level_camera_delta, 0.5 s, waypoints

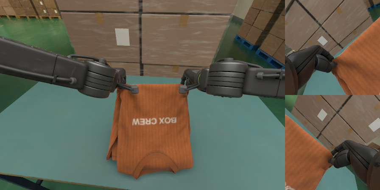R 158 291 361, -2 95 30, -3 -30 95, 1, tips 13 36 103, 18 51 107, 0 48 106, -10 40 103, -23 41 92. L -75 291 366, 2 95 31, -7 31 -95, 0, tips 17 -40 101, 16 -52 106, 4 -47 104, -11 -43 102, -23 -44 92. Base. Head 0 42. Camera 567, 0 67 74, 100 0 0

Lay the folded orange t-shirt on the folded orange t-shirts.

R500500500500500500499t505532480i498475488m504488494r500500500l500500500 L500500500t501475483i501524490m500507496r500500500l500500500 B504500500
